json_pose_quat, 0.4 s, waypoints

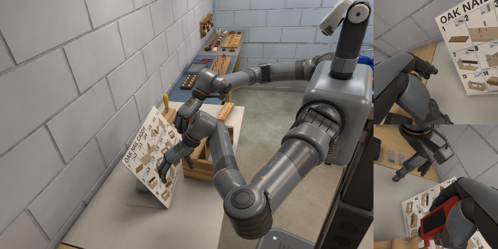R 521 155 295, 6 10 -99, 34 93 11, 32, tips -4 19 120, 25 62 123, 6 72 124, -15 69 121. L 480 319 232, 0 0 -100, -65 -76 0, 96, tips 16 10 123, 29 -102 125, 6 -104 124, -18 -104 121. Base. Camera 53 839 892, 47 -68 -57, -85 -52 -8
{"right": {"position": [0.521, 0.155, 0.295], "rotation": [0.022, 0.176, 0.983, 0.053], "gripper": 0.032, "thumb": [-0.004, 0.019, 0.120], "index": [0.025, 0.062, 0.123], "middle": [0.006, 0.072, 0.124], "ring": [-0.015, 0.069, 0.121]}, "left": {"position": [0.480, 0.319, 0.232], "rotation": [0.001, -0.939, 0.343, 0.000], "gripper": 0.096, "thumb": [0.016, 0.010, 0.123], "index": [0.029, -0.102, 0.125], "middle": [0.006, -0.104, 0.124], "ring": [-0.018, -0.104, 0.121]}, "base": [0.000, 0.000, 0.000]}

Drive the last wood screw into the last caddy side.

{"right": {"position": [0.524, 0.153, 0.276], "rotation": [0.014, 0.186, 0.981, 0.045], "gripper": 0.017, "thumb": [0.020, 0.072, 0.098], "index": [0.023, 0.040, 0.113], "middle": [0.006, 0.052, 0.118], "ring": [-0.013, 0.059, 0.119]}, "left": {"position": [0.483, 0.320, 0.230], "rotation": [0.000, -0.939, 0.343, 0.001], "thumb": [0.017, 0.010, 0.122], "index": [0.028, -0.103, 0.125]}}
